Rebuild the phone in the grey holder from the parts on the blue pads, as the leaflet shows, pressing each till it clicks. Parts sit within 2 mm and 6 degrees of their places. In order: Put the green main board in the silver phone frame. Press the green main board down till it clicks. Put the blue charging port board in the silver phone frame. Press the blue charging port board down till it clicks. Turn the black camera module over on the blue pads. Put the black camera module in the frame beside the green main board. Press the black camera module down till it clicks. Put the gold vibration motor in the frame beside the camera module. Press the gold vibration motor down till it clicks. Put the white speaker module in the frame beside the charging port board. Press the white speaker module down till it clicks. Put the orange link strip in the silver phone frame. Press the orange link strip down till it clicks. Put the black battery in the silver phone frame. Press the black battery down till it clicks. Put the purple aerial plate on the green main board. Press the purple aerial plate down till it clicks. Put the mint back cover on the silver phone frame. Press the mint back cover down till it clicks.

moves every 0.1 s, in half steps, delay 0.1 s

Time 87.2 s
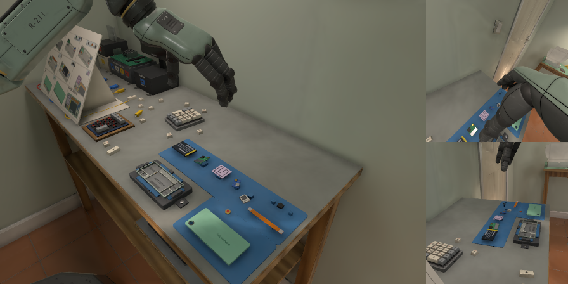C534 R490555387516595526589498455115t519487648i527625649m505626650r484626645e380545359

hold
Rm500498500
Ri497500500m500477498r500488501
Ri495500500m501448482r500451492
Ri493500499m502436455r502430465
Rm502454450r503441438
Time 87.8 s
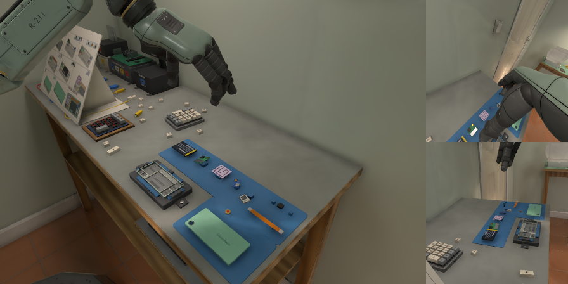C534 R490555387516595526589498455091t519487648i522623649m506572630r483575635e380545359

Rm502480465r504473445
Rm501496486
Rm500498492r500500491
Rm500500494
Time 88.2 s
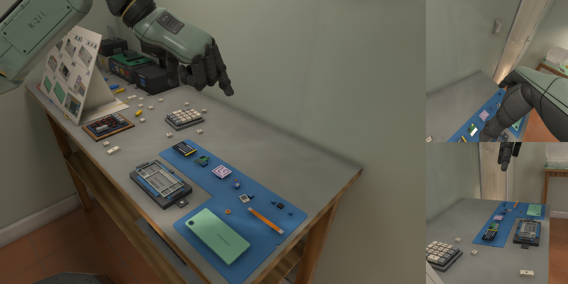C534 R490555387516595526589498455080t520487647i520621650m508553594r487548580e380545359

R500504500
R500514500e500514500
R500526500e502528501
R500538500e500538500
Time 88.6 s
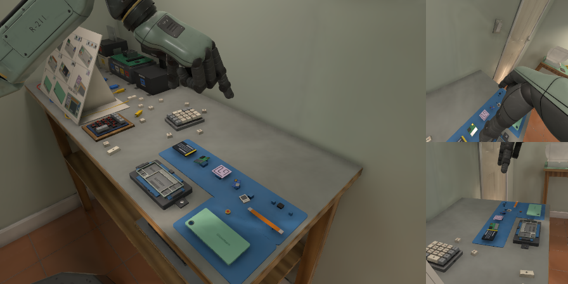C534 R490559387516595526589498455080t520487647i520621650m508553590r487548580e380548359

R500546500e496540499
R500550500e494542498
R500544500e498540499
R500540500e500540500
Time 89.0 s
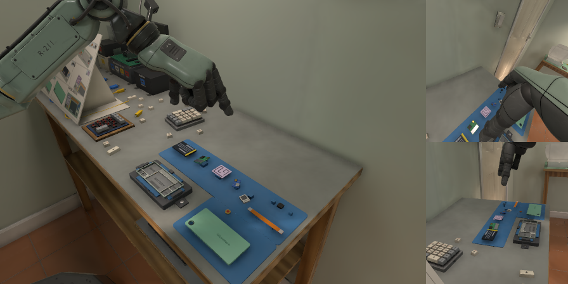C534 R490569387516595526589498455080t520487647i520621650m508553590r487548580e380557359

R500540500e500540500
R500540500e500540500
R500540500e500540500
R500538500e500540500
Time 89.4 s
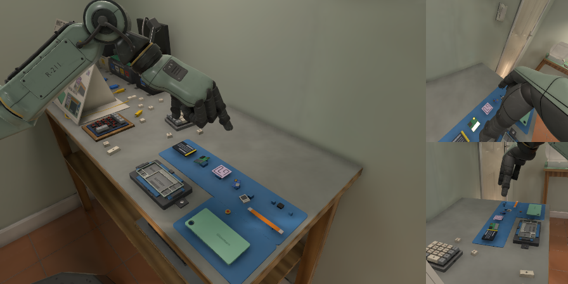C534 R490577387516595526589498455080t520487647i520621650m508553590r487548580e380564359

R500538500e500540500
R500538500e500540500
R500538500e502540501
R500538500e502540501
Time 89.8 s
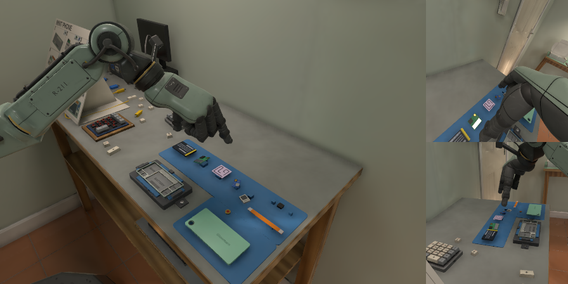C534 R490586387516595526589498455080t520487647i520621650m508553590r487548580e380572359

R500536500e502540501
R500530500e506540502
R500516500e506528502
hold
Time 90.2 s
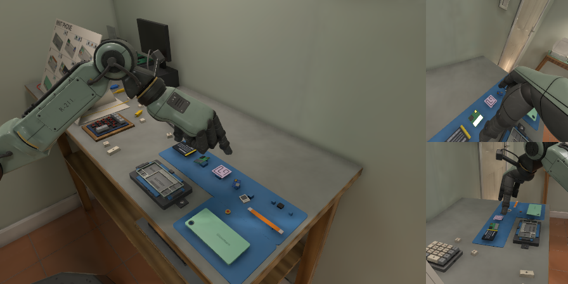C534 R490593387516595526589498455080t520487647i520621650m508553590r487548580e381583359

hold
hold
hold
hold
R499498502497492497500t500503501i500498500
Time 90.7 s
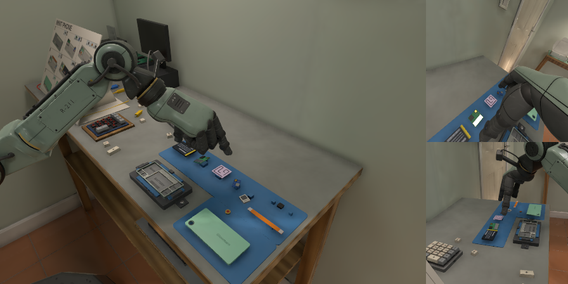C534 R490593387516595526589498455080t520487647i520621650m508553590r487548580e381582359

R497492503493484496500t500506501i500494500
R496492505491480495500t500509501i500492500
R496494507490478493500t500510500i500493499
R495496509488478492500t500510500i500493499
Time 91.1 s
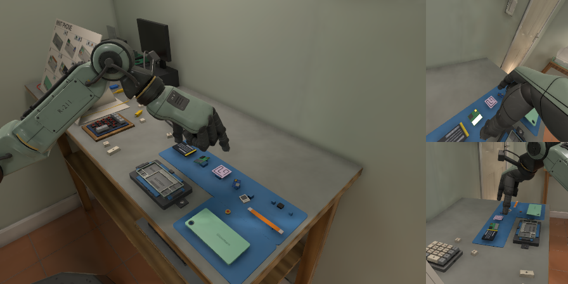C534 R490591388516596524593493464070t520493649i520613651m508553590r487548580e380583359

R495498509486478492500t500511500i500492500
R497498510485478494500t500511500i500490496
R495500509487478494500t500510497i500489490
R495500509487478496500t500510490i501490485
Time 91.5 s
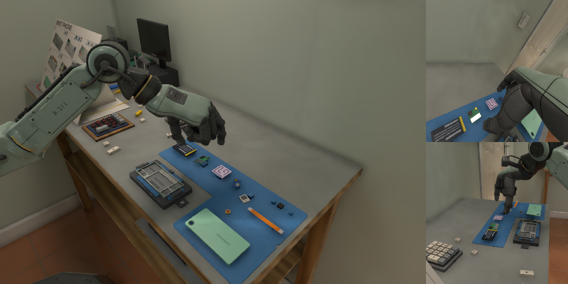C534 R489591390518597515598484484048t520508649i520600648m508553590r487548580e377583358

R495502509487478496500t501511483i502491485
R497502512487478496500t502509483i502492490
R495504511485478495500t502507490i502491496
R495504509487478496500t501508496i501490499
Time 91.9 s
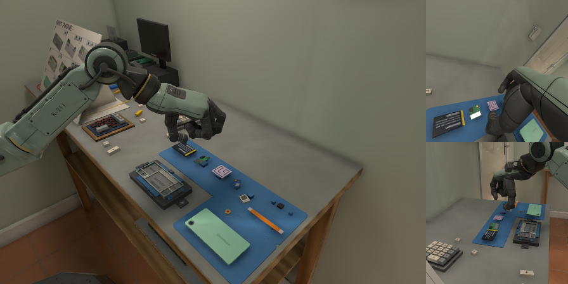C534 R488591391519598508598481503028t522522631i522587631m508553590r487548580e376583358

R495504509486476498500t500509499i501490500
R495506509485476500500t500508499i500495500
R497508512486478498500i500495500
R497510512486478498500t500506500i500496500
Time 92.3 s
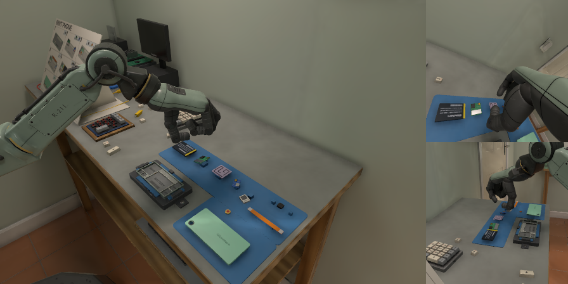C534 R487592393520598500595481522014t522532629i523577631m508553589r487548580e376583358

R495510509485478500500t500503501i500499500
R495512509485478500500t500504498i501493497m500500499r500500498
R495514509485478502500t500498500i500499500m500500501r499500500
R495516509485478502500t500501500m500500501r500500501
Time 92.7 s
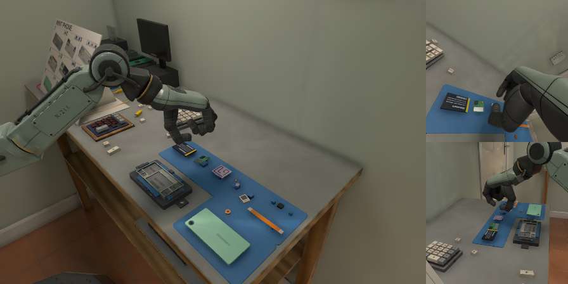C534 R486595395521597492590484540006t522537628i524572629m508553589r487548579e376583358

R495518509487478502500t500501500i500499500m500500501r500500501
R496524507487478502500t501511495i502490495m500500497r500500498
R498526506489480503500t500501500i500501500m500500499r500500499
R499524504491484502500t500499501i500502501r500500501
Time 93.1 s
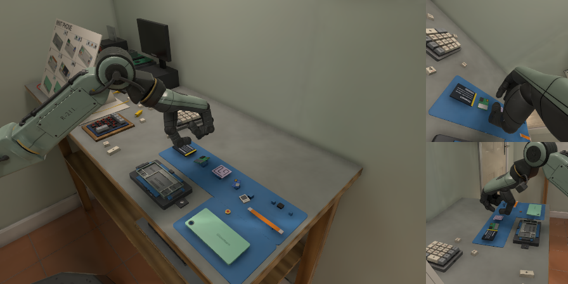C534 R485600396521597485582490556000t523542626i525567628m508552588r486548579e377583358

R499520502496488501500t500497503i499506503m500500502
R498516501m500500501r500500501
R498510499
R500506500500500500500
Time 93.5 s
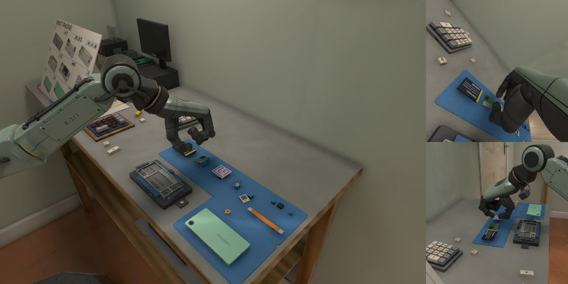C534 R485604397522596484578493562004t523539629i524573630m508552590r486548580e377583358

hold
hold
hold
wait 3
R503510497499500502500
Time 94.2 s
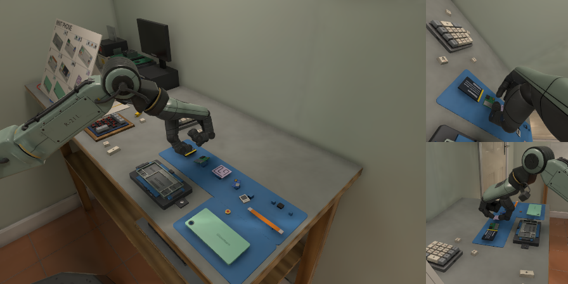C534 R485604397522596484578493562004t523539629i524573630m508552590r486548580e377583358

R507518496
R508522494498500501500
R507522496
R505520497499500502500
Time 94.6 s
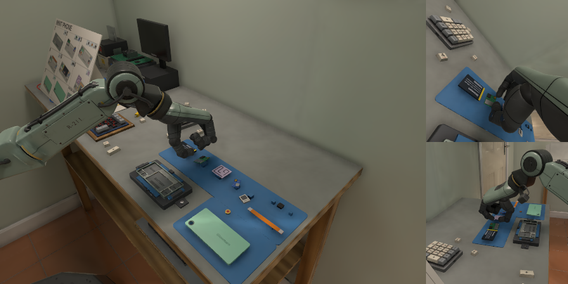C534 R487608396521596483578495562004t523539629i524573630m508552590r486548580e377583358

R503518497499498502500
R503518497
R502514499
R501510498
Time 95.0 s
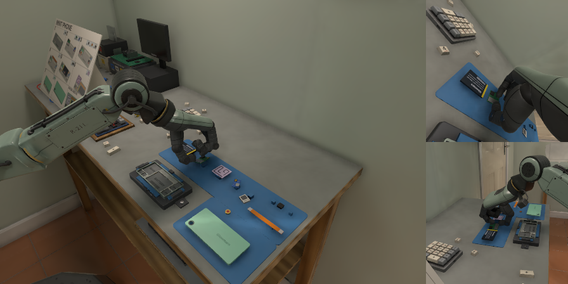C534 R487612395520596482577496563004t523539629i524573630m508552590r486548580e377583358

R501508498
hold
hold
Rt500503500i500498500
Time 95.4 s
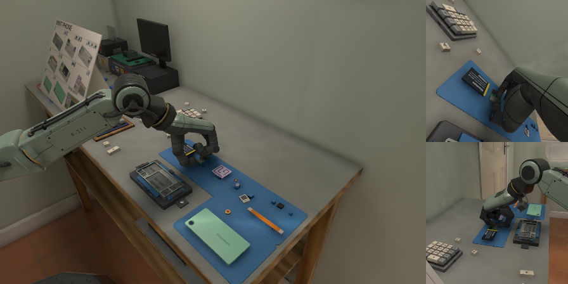C534 R488613395520596482577495563004t523539629i524573630m508552590r486548580e377583358

Rt499506500i500495500
hold
Rt500504500i501495500
Rt500500499i500499499
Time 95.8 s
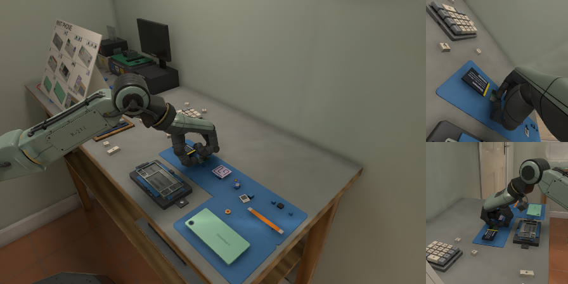C534 R488613395520596482577495563000t522543629i524570631m508552590r486548580e377583358

Rt501502498i501497498m500500498r500500498
Rt501504497i501495497m500499496r500500496
Rt501505497
Rt501506497i501494497m500500496r500500496
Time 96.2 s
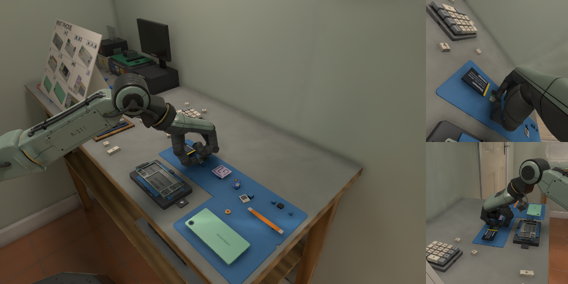C534 R488613395520596482577495563000t522543629i525569631m508552586r486548577e377583358

R500494500m500500496r500500497
R499488502m500500496r500500497
R497482503m500500496r500501497
R497480503
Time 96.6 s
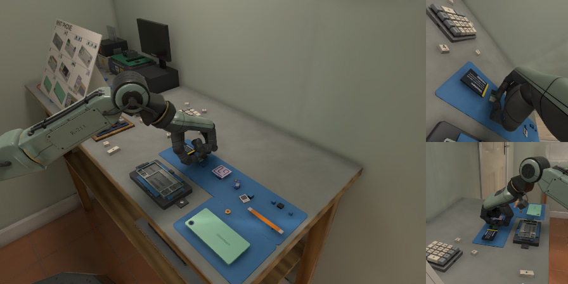C534 R487611395520596482577495563000t522543629i525569631m508552581r486549573e377583358

R498482501m500500496r500501497
R499486502
R499490502m500501497r500501497
R500494500
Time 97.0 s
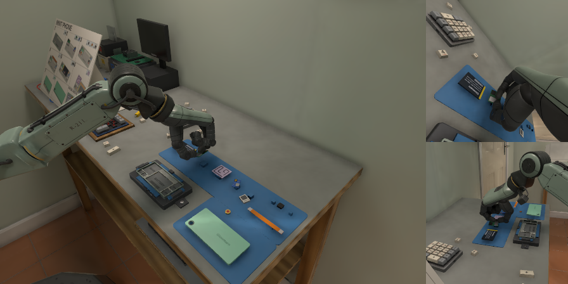C534 R487608396520596482577495563000t522543629i525569631m508552578r486550570e378583358

hold
Rm500501499r500501499
hold
hold
R489488495510500503500
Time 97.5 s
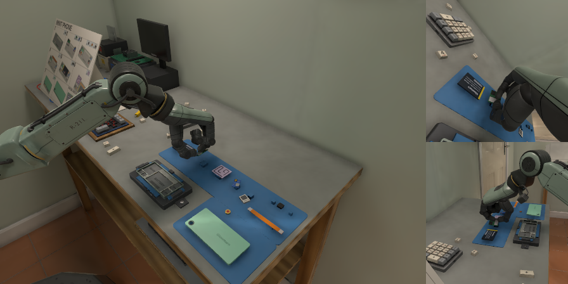C534 R487607396520596482577495563000t522543629i525569631m508554576r486551568e378583358

R479476487521500506500
R463476479530500505500
R448484472531500501500
R427492466521502500500
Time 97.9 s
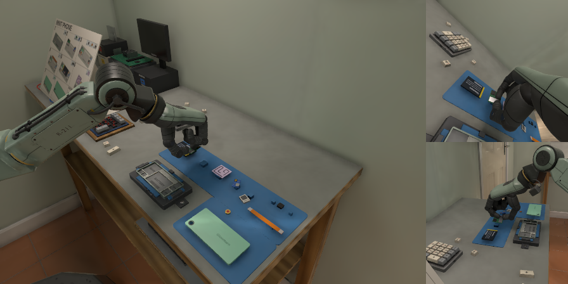C534 R479603392518598502578485561000t522543629i525569631m508554576r486551568e370583355

R415498464510504501500
R422506469506502514500
R441512474505500526500
R462516480507500533500
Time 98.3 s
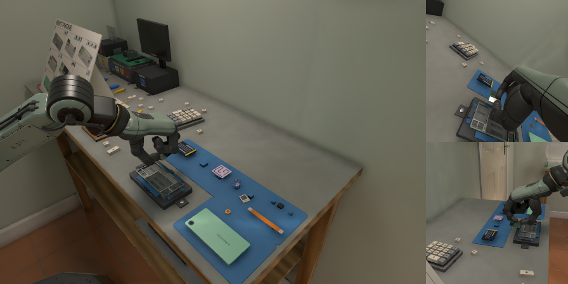C534 R462604386509599508580488559000t522543629i525569631m508554576r486551568e356582355

R477518485509500534500
R486518490507500527500
R490516493505500520500
R495512496503500511500
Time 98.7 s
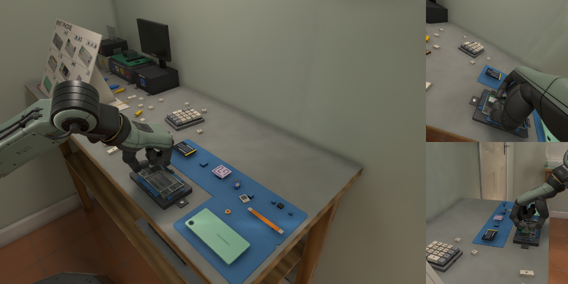C534 R457607383489598514581500559000t522543629i525569631m508554576r486551568e362583355

R499508498502500507500
R498506499
hold
hold
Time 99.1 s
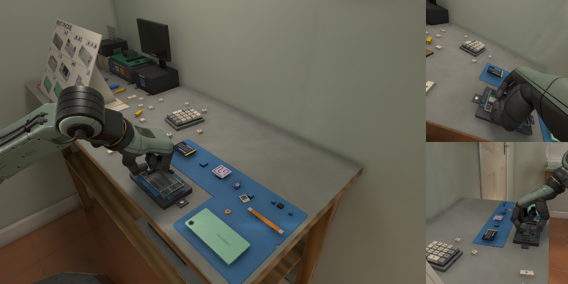C534 R457609383486598515581502559000t522543629i525569631m508554576r486551568e363583355

hold
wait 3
R501502498501498504500
R501504498502496507500
R502506499
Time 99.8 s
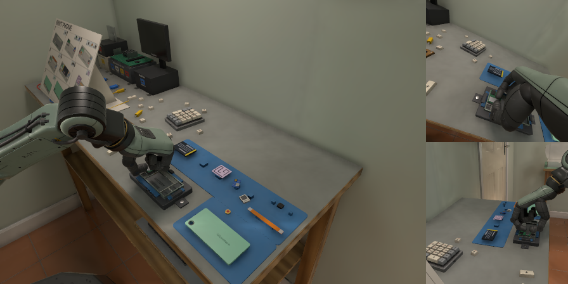C534 R457609383484597515580504560000t522543629i525569631m508554576r486551568e364583355

R502508501
R500506500
R498506499
hold
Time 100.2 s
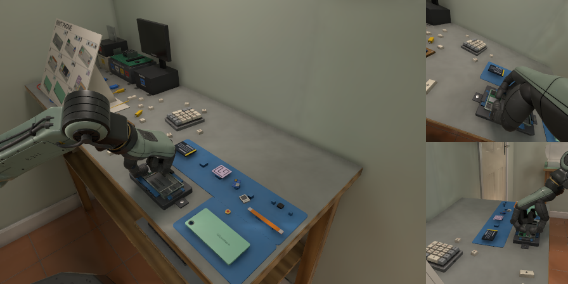C534 R457610383483597516580504560000t522543629i525569631m508554576r486551568e364583355

R500504500t501505497i500496498
Rt500502499i500499499
Rt500499500i500501500
hold
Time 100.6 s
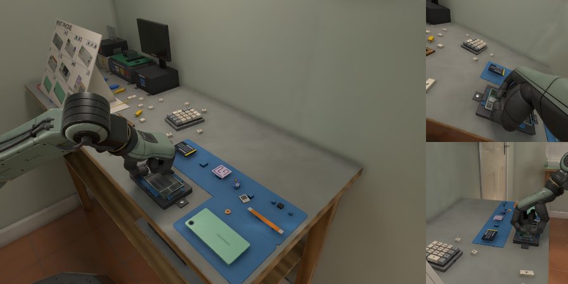C534 R457611383483597516580504560000t522543629i524569630m508554576r486551568e364583355

Rt500498500i500501500
Rt500496500i499504500m500499505r500498504
Ri499504500m500499507r500497507
Rm500500507r500497508
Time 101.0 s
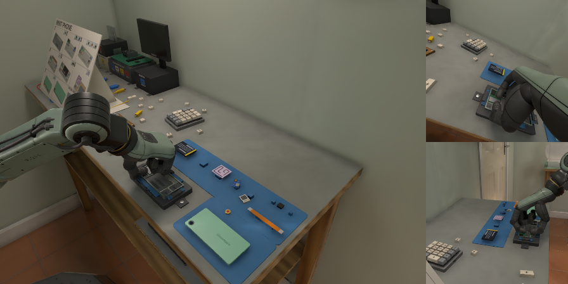C534 R457611383483597516580504560003t522540629i524572630m508553578r486550570e364583355

Rm500500507r500499507
Ri500501500m500500503
Rm500500503
R500494500m500500502
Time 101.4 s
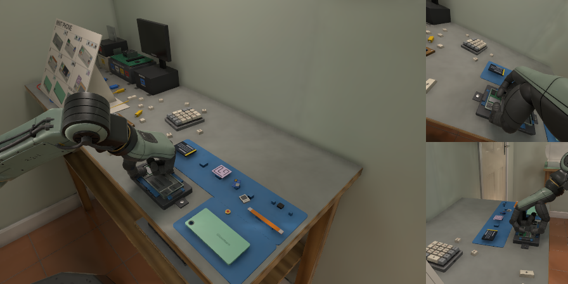C534 R457611383483597516580504560006t522538629i524574630m508553586r486548578e364583355

R501488502498500499500t501499500i500502500
R511488512494500492500t500495500i499505500m500500502r500500501
R520490523488500484500t500492500i499508500m500500502
R520492525488500484500t500493500
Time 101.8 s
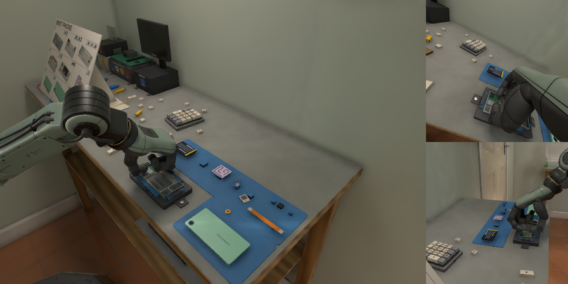C534 R460609385489599511580502560013t522534629i523579631m508553589r486548579e364583355

R517494520491500487500
R511496512494500492500
R507498506497500495500
hold
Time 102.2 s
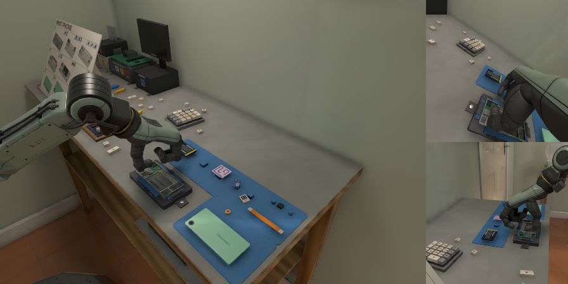C534 R463608388496600506580500560018t522530629i523583631m508553589r486548579e364583355

hold
hold
R500506500
R500512500
R500514500
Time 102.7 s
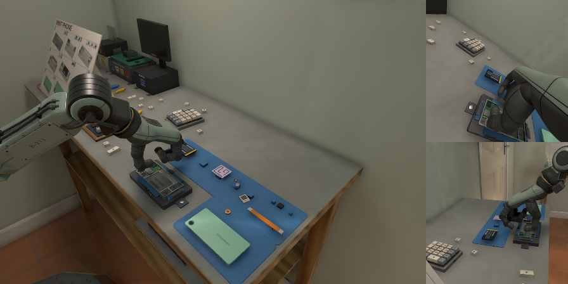C534 R463609388496600506580500560018t522530629i523583631m508553589r486548579e364583355

R500514500
R500516500
R500518500
R500524500
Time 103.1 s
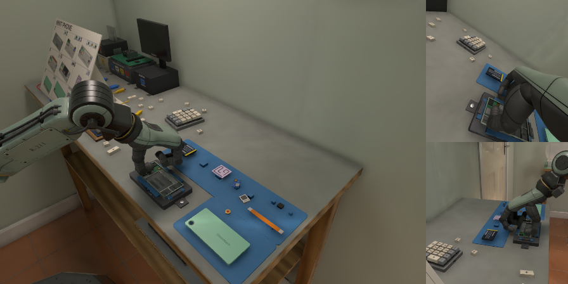C534 R463612388496600506580500560018t522530628i523583631m508553589r486548579e363583355

R499532502
R501536502t499498503
R501540502
R503540503
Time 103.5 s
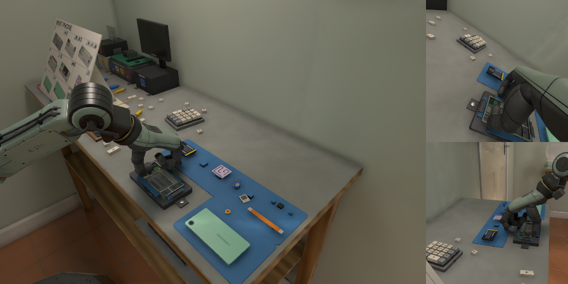C534 R462612388496600505580500560017t523532625i523583631m508553589r486548579e363583355

Rt499496505
Rt499496506
Rt498495507
R501534504
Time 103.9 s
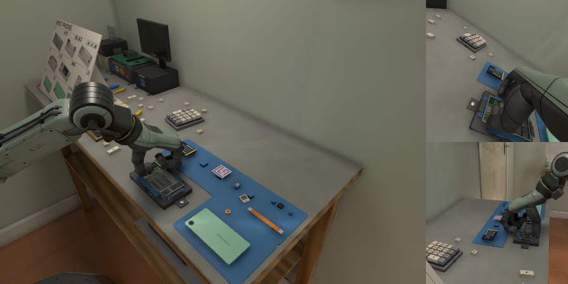C534 R462613388495600504580501559017t523531624i523583631m508553589r486548579e364583355

R501510504t498495508
R503484503503498497500t499496507i500498500
R507470498503496488500t500501502i501495500
R508464494504492480500t500507498i501492500
